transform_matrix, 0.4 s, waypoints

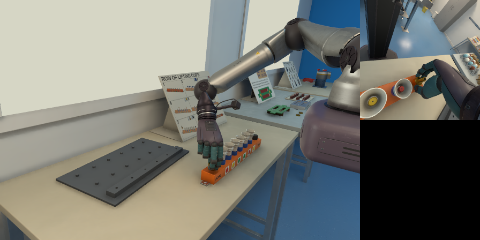R 398 -15 55, 0 0 -100, -65 76 -1, 18, tips 14 31 124, 24 65 125, 5 64 124, -10 41 58, -21 41 52. Base. Camera 96 671 418, 51 -81 -29, -84 -55 6
matrix: -0.758 -0.652 0.003 0.398 -0.652 0.758 -0.004 -0.015 0.000 -0.005 -1.000 0.055; gripper: 0.018; thumb: 0.014 0.031 0.124; index: 0.024 0.065 0.125; middle: 0.005 0.064 0.124; ring: -0.010 0.041 0.058; little: -0.021 0.041 0.052
base: 0.000 0.000 0.000

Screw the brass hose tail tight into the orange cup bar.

matrix: -0.981 -0.193 -0.001 0.396 -0.193 0.981 -0.001 -0.016 0.001 0.000 -1.000 0.056; gripper: 0.023; thumb: 0.014 0.028 0.124; index: 0.024 0.068 0.125; middle: 0.005 0.068 0.125; ring: -0.010 0.041 0.059; little: -0.021 0.041 0.053
base: 0.000 -0.001 0.000
